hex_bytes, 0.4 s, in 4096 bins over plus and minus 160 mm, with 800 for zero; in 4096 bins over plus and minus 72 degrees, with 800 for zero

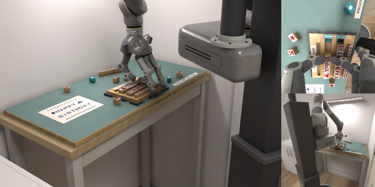R -20 474 1240, 3 100 -3, 79 -5 -62, 14, tips 0 -21 158, 30 95 177, 0 16 160, -30 94 176. Base. Camera 1387, -1 39 92, 100 1 0

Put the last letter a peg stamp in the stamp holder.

7FA7FE823808800801E0F80079C82280080080080087F830800800800800800800
